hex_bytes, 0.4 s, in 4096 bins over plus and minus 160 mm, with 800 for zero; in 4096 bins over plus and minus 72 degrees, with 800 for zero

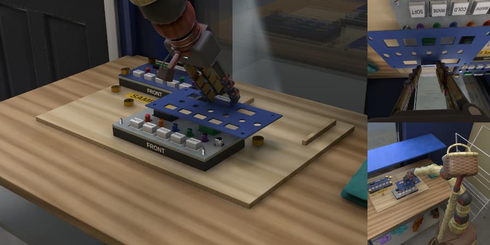R 64 470 1154, 39 81 44, -75 1 66, 43. Base. Camera 589, -1 42 91, 100 3 0

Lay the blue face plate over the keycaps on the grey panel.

85786B7F6800800800BE5800800800
